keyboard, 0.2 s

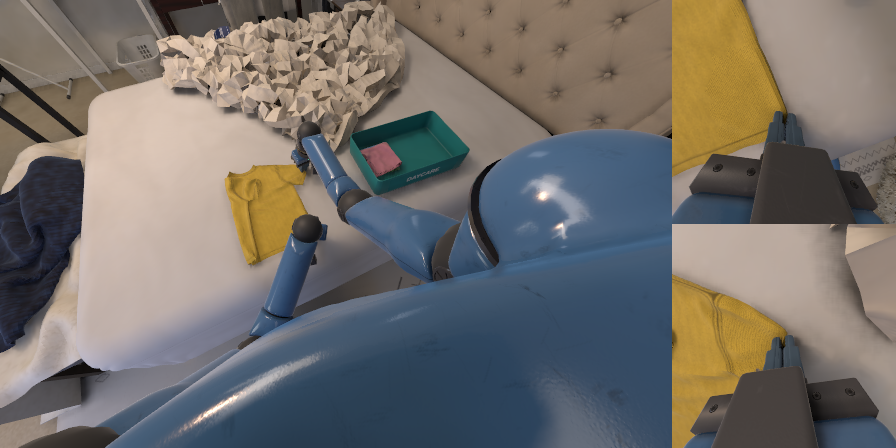R -138 710 653, -23 95 22, 81 6 58, 6. L -78 711 352, -2 91 41, 99 8 -11, 6. Base. Camera 735, 0 88 48, 100 0 0

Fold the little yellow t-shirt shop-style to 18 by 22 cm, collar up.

R> s1 x3 L> a1 x3
